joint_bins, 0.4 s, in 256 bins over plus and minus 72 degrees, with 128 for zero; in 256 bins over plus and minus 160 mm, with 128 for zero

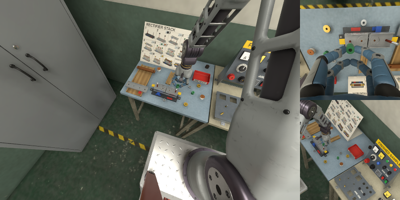R joints -19 39 117 0 24 -68, 654 161 954, 0 0 -100, 6 100 0, 15, tips 18 -14 146, 18 17 146, -18 6 143, -18 -6 143. Torso joints 548. Camera 187 210 1502, 46 15 -88, 31 -95 0

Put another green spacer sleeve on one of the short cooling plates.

128 130 128 128 126 128 1 128 128 128 128 128 128 128 128 128 128 128 128 128
